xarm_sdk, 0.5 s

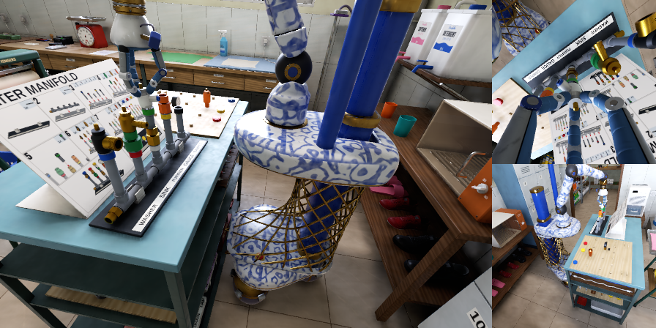R 414 259 1057, 4 2 -100, 91 41 4, 16, tips 0 -14 144, 13 11 147, -14 9 147. Base. Camera 99 754 1235, 9 -81 -58, -99 -16 6
arm.set_servo_cartesian([413.9, 258.9, 1056.9, 177.6, -0.1, 114.2])
arm.set_gripper_position(97)
arm.move_thumb(0.0, -13.8, 144.2)
arm.move_index(13.2, 11.2, 146.9)
arm.move_middle(-14.3, 9.4, 147.1)
base.move(0.0, 0.0, 0.0)

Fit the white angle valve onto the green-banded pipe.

arm.set_servo_cartesian([413.4, 258.4, 1056.8, 177.5, 0.3, 101.7])
arm.set_gripper_position(168)
arm.move_thumb(0.0, 13.4, 126.1)
arm.move_index(-22.7, -12.9, 113.1)
arm.move_middle(24.2, -11.9, 112.2)
base.move(0.1, 0.1, 0.0)
